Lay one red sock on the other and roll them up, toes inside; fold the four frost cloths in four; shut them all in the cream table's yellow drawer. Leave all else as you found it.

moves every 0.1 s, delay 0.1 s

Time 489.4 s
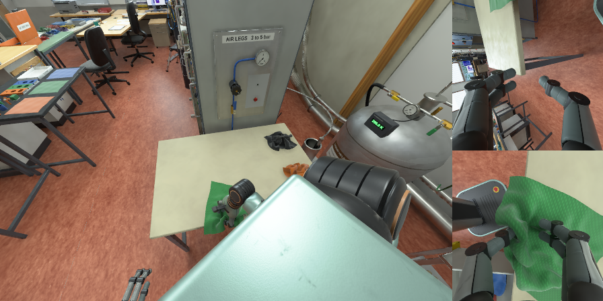C550 R495682300471596494463495593036t500473645i512526647m488526647e564626244 L430671245503561579498579439037t500528646i512473646m488474646e467608135 E460550

R508478499501499501500
R510479497505496502500
R513482495511492502500
R515485493515490502500
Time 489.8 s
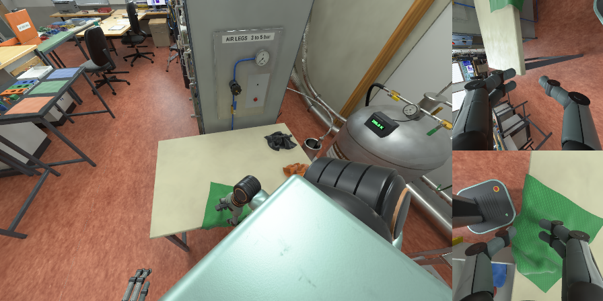C550 R499674299470595498460489591036t500473645i512526647m488526647e570624244 L430671244503561579498579439037t500528646i512473646m488474646e467608134 E460550

R515487491515489502500
R513491492512491502500
R510495494509494502500
R506499498505497501500
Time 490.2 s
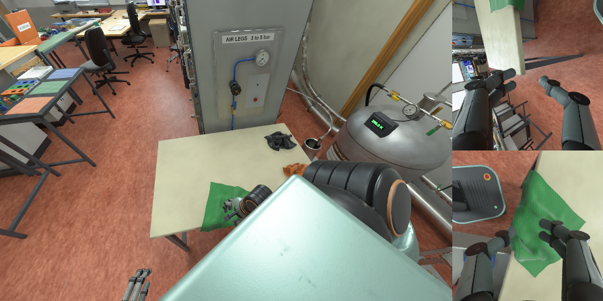C550 R504669297467594511448472581036t500473645i512526647m488526647e578616234 L430671245503561579498579439037t500528646i512473646m488474646e467608135 E460550

hold
hold
hold
hold
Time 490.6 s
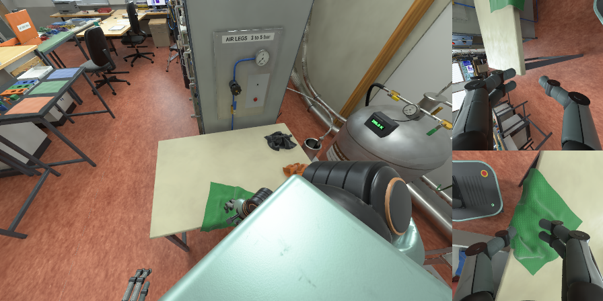C550 R505669297466593514447469579036t500473645i512526647m488526647e580613231 L430671245503561579498579439037t500528646i512473646m488474646e467608135 E460550

hold
R500499500
hold
hold
R500500500
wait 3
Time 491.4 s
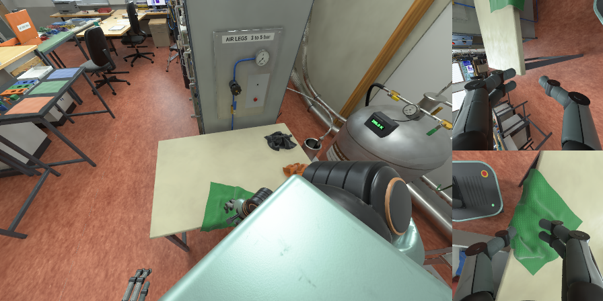C550 R505669297466593514447469579036t500473645i512526647m488526647e580613231 L430671245503561579498579439037t500528646i512473646m488474646e467608135 E460550

B500500496
B500500485
B500500469
B500500453
B500500442
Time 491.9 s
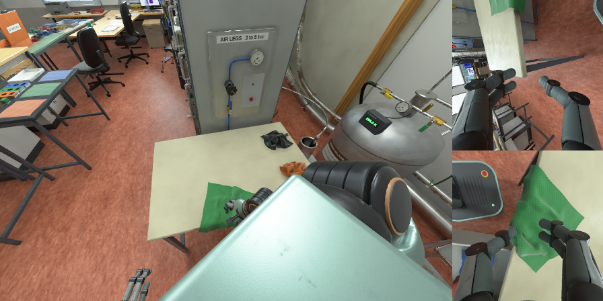C550 R505669297466593514447469579036t500473645i512526647m488526647e580613231 L430671245503561579498579439037t500528646i512473646m488474646e467608135 E460550

B501500432
B501500426
B501500423
B500500424
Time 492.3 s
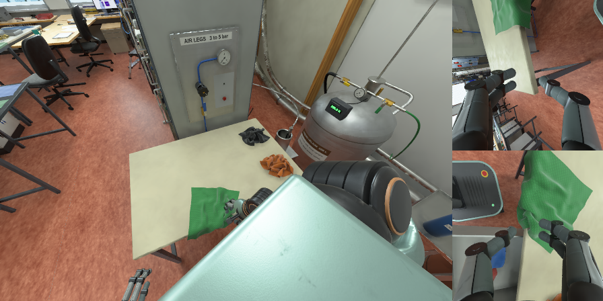C550 R505669297466593514447469579036t500473645i512526647m488526647e580613231 L430671245503561579498579439037t500528646i512473646m488474646e467608135 E460550

B500500430
B500500438
B500500451
B500500465
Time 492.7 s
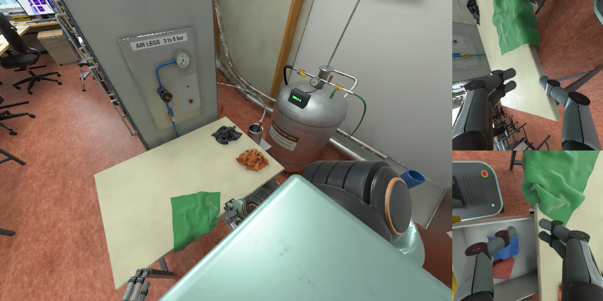C550 R505669296466593514447469579036t500473645i512526647m488526647e580613231 L430671245503561579498579439037t500528646i512473646m488474646e467608135 E460550

B500500480
hold
hold
hold
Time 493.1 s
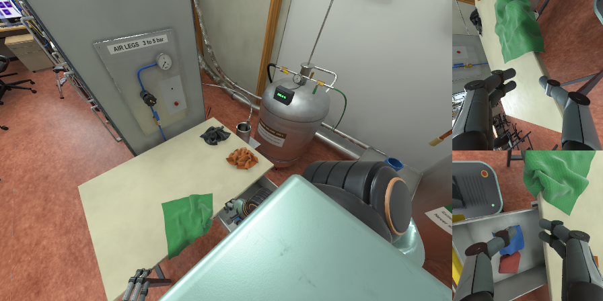C550 R505669296466593514447469579036t500473645i512526647m488526647e580613231 L430671245503561579498579439037t500528646i512473646m488474646e467608135 E460550

B500500499 E508502
E532507
E565515
E596522
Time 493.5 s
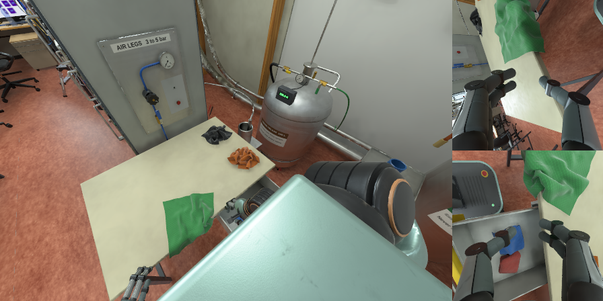C551 R508669296466593515450469581036t500473645i512526647m488526647e580613229 L431671247506561579496579439037t500528646i512473646m488474646e464608136 E462550

E613525
E610524
E586519
hold
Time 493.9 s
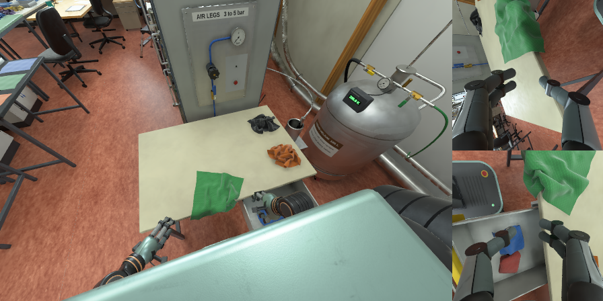C556 R535666288475593527486469594036t500473645i512526647m488526647e575611197 L445669273537561570472579446037t500528646i512473646m488474646e431605158 E485556

hold
hold
hold
hold
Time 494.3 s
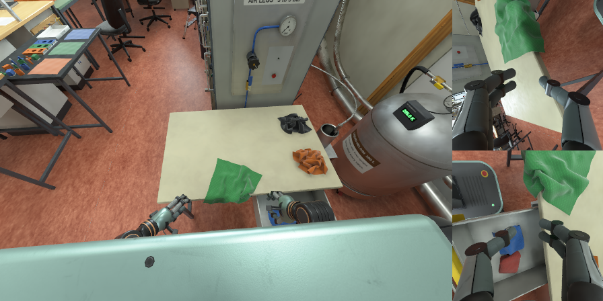C558 R546665281480593531503469595036t500473645i512526647m488526647e568610184 L454668283549561562462579452037t500528646i512473646m488474646e420604172 E496558

hold
hold
L502503497503503500500t500507500i500494500m500493500
L504507493506505501500t500509500i500491500m500491500
L505512489509507501500t500508500m500492500
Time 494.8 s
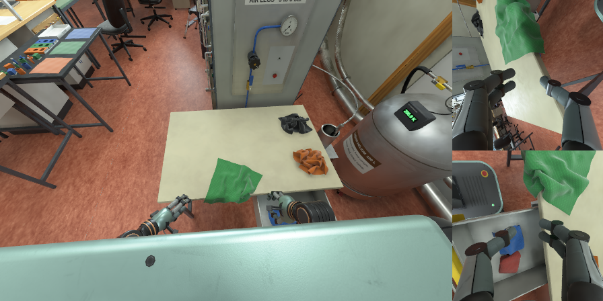C558 R546665281480593531504469595036t500473645i512526647m488526647e568610184 L455669282550560563461580455043t500531646i512470646m488470646e420604172 E496558

L506514488511509501500
L507516489512510502500
L508516491513510502500
L510516494513511502500
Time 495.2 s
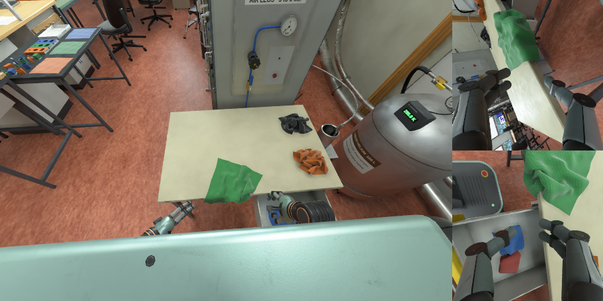C558 R546665281480593531504469595036t500473645i512526647m488526647e568610184 L458674277557551565455585472055t500537646i512464646m488465646e422604171 E496558

L510516496513511502500
L510516498513510502500
L511517500512509501500
L512519502512508501500
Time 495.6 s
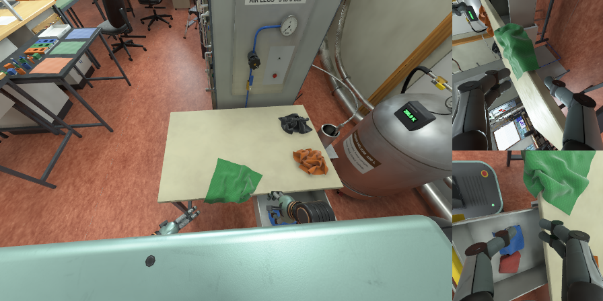C558 R546665281480593531504469595036t500473645i512526647m488526647e568610184 L462681276565540565451587495055t500537646i512464646m488465646e425608174 E496558

L514521503513508502500
L515522504513508502500
L516521505513508501500
L515518506512507501500
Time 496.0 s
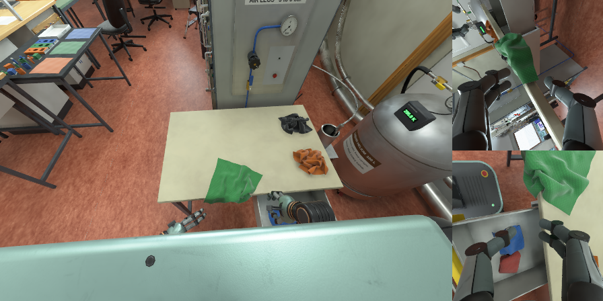C558 R546665281480593531504469595036t500473645i512526647m488526647e568610184 L468689277571530564450585516055t500537646i512464646m488465646e431615182 E496558

L515513507511507502500
L515508509509506502500
L514503513506504501500
L513499517503502500500
